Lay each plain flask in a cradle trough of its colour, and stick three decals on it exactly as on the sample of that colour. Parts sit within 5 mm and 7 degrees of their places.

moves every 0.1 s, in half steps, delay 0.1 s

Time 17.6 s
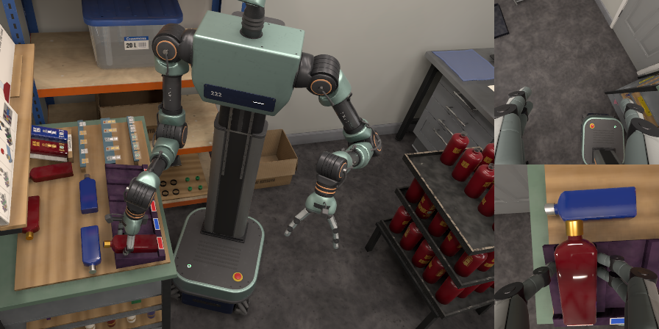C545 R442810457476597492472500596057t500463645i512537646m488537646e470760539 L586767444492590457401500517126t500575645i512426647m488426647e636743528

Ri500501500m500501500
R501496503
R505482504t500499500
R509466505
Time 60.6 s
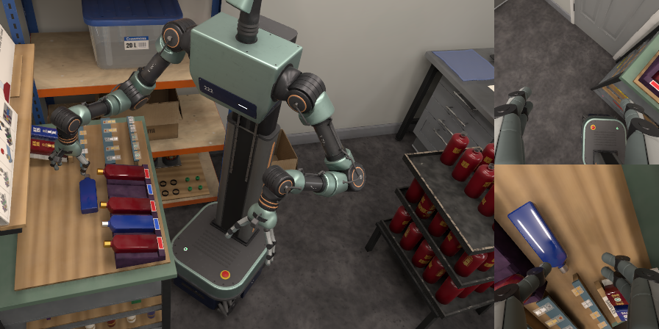C545 R382800523490599503402490517074t500454645i512545647m488545647e429760587 L540777438477590463416500554126t500575645i512426647m488426647e618752497

B496511501
B490526502
B485540503
B481550504
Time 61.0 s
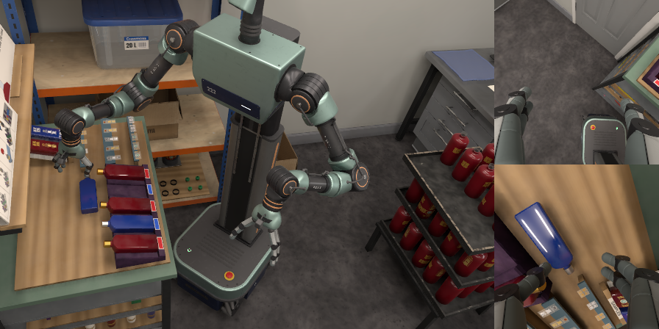C545 R387801521491600502402490517074t500454645i512545647m488545647e433760586 L545777437478590463415501553126t500575645i512426647m488426647e623752496

R513490498 B480554504
B480553504
B482546503
B486535503
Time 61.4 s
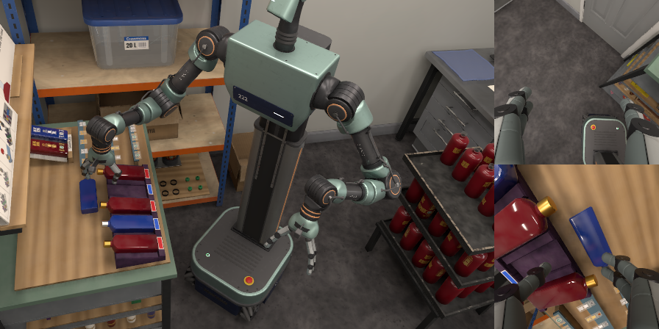C545 R414799514489599503402489515074t500454645i512545647m488545647e456760580 L573777432477590463415499552126t500575645i512426647m488426647e646752492

B493519502
hold
hold
hold
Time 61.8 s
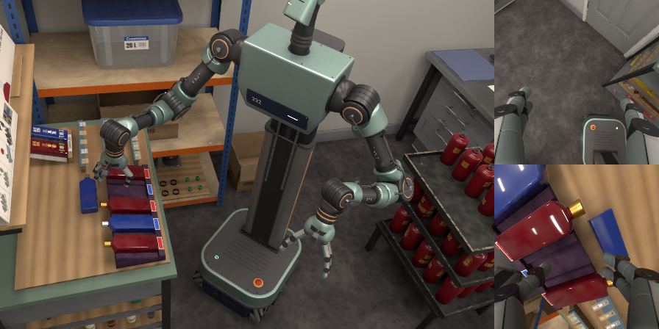C545 R421799512489599502402489515074t500454645i512545647m488545647e466760578 L581777431477590463415499552126t500575645i512426647m488426647e657753491

hold
hold
hold
hold
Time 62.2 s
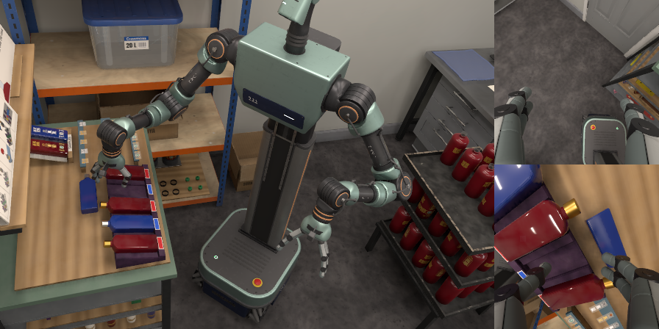C545 R420800512490599502402490515074t500454645i512545647m488545647e466760578 L580777431477590463414500552126t500575645i512426647m488426647e657752491

hold
hold
hold
R482496503501494498500
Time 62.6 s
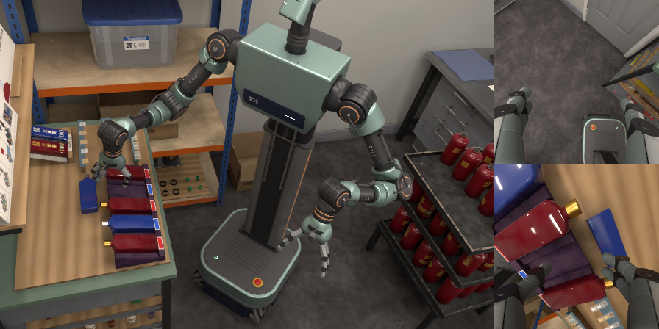C545 R420800512490599502402490515074t500454645i512545647m488545647e466760578 L580777431477590463415500552126t500575645i512426647m488426647e657752491

R461494504499484497500
R437496505497472495500
R424502506499462491500
R420514507499458489500
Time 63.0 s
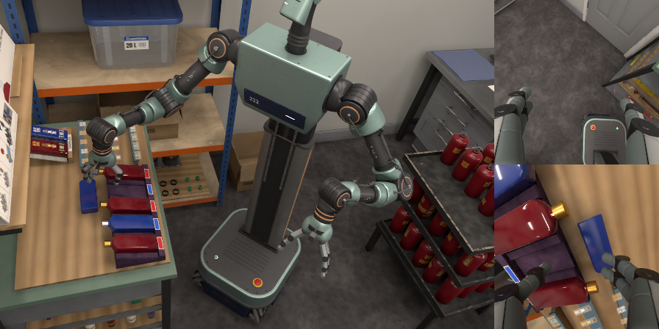C545 R411800513493600501400493500074t500454645i512545647m488545647e461756577 L580777431477590463415500552126t500575645i512426647m488426647e657752491

R427528505499458489500
R453536503500468494500
R474536502501478498500
R493524502500490500500
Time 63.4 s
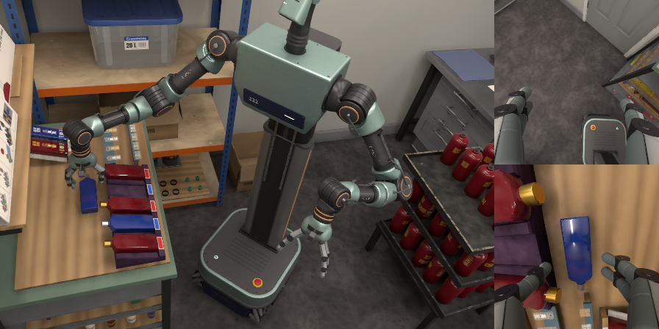C545 R398805513500600500403500476074t500454645i512545647m488545647e454750570 L580777431477590463414500552126t500575645i512426647m488426647e657752491

R499508502500496500500
hold
hold
R504518499
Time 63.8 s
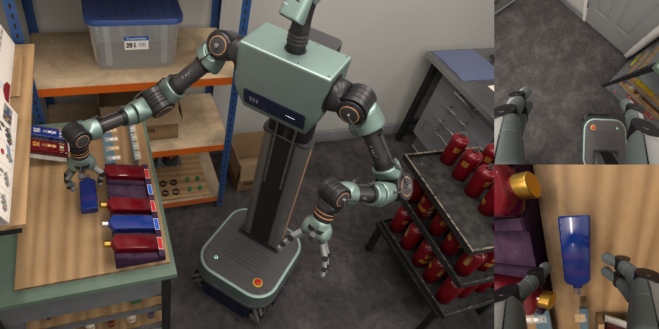C545 R397808513500600500404500471074t500454645i512545647m488545647e454750569 L580777431477590463415500552126t500575645i512426647m488426647e657752491

R505538497
R504544499
R502540501
R502536501
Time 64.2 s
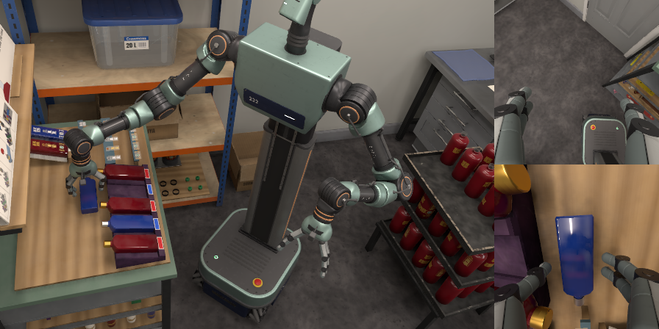C545 R397816513500600500404500471074t500454645i512545647m488545647e456751567 L580777431477590463415500552126t500575645i512426647m488426647e657752491

R502528501
R502514501
R501504503
hold
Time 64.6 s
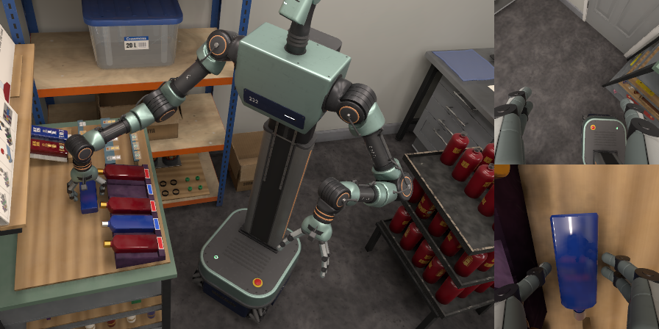C545 R397821513500600500404500471074t500454645i512545647m488545647e457752565 L580777431477590463414500552126t500575645i512426647m488426647e657752491

hold
Rt500509500i500492500m500492500
Rt500512500i500488500m500488500
R502498501t500512500i500488500m500488500
Rt500503500i500497500m500497500
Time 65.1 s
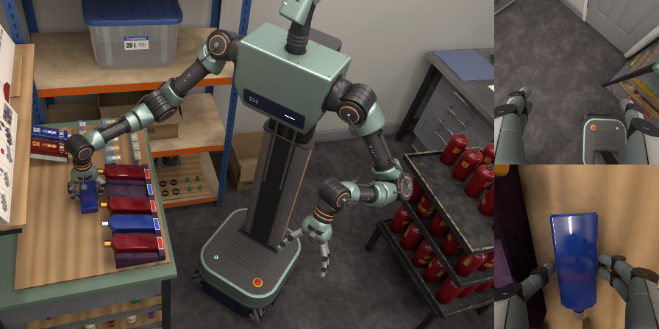C545 R397821513500600500404500471058t500462645i512537647m488537647e457752565 L580777431477590463415500552126t500575645i512426647m488426647e657752491

Rt500513497i500490498m500490498
Rt500526493i500481496m500481496
Rt500532489i500475494m500475494
Rm500476494
R499488502t500532489i500474493m500474493
R499468502t500531490i500475494
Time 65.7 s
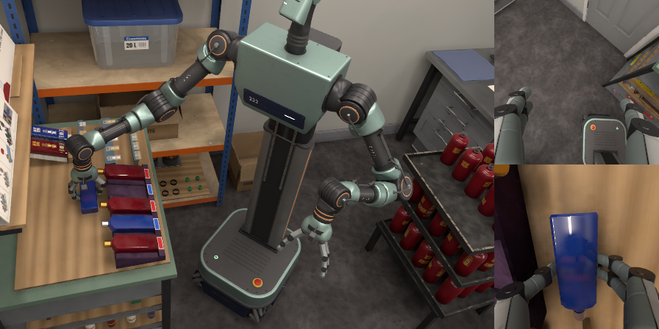C545 R398821513500600500404500471052t500466645i512535646m488535646e457752565 L580777431477590463414500552126t500575645i512426647m488426647e657752491

R500446500500496500500t500530490m500475494
R499426496502490501500
R498412487503476503500i500476494
R500404475507456504500t500529491m500476494
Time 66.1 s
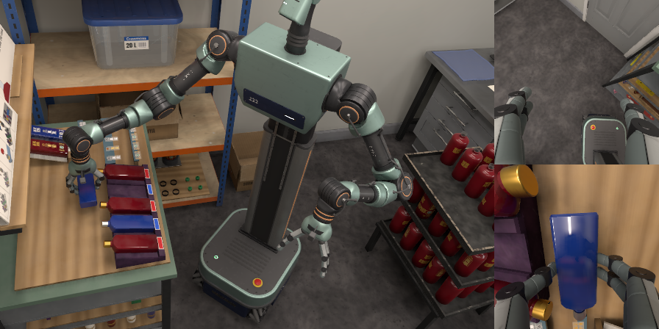C545 R397809512499600501406500466052t500466645i512534646m488534646e455751567 L580777431477590463414500552126t500575645i512426647m488426647e657752491

R514412471509442505500
R532426473509436505500
R549448485509436505500
R561470495508438507500
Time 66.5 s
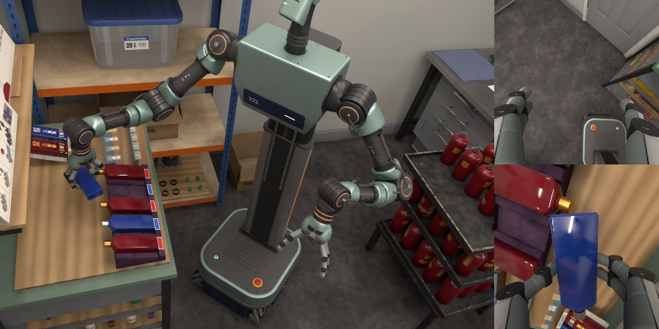C545 R400794507495600505424499435052t500466645i512534646m488534646e455749563 L580777431477590463414500552126t500575645i512426647m488426647e657752491

R568490504506438508500
R571506509505438510500
R573516516505436510500
R571522521503436509500
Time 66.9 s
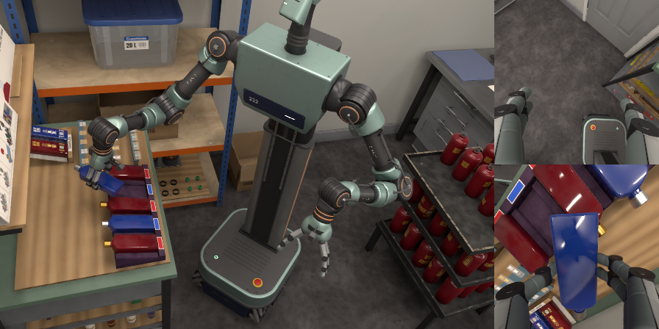C545 R415792507484599505467499406052t500466645i512535646m488534646e463757568 L580777431477590463415500552126t500575645i512426647m488426647e657752491

R571528528501436509500
R570534536501438509500
R564536542501446509500
R549530542500460506500
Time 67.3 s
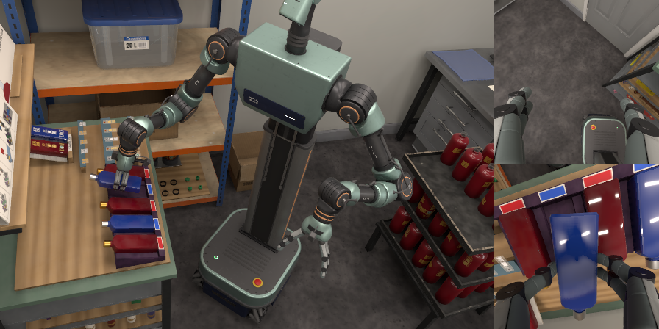C545 R430799513477597497513500401052t500466645i512535646m488534646e474764582 L580777431477590463415500552126t500575645i512426647m488426647e657752491

R534520532499474504500
R514506515
hold
hold
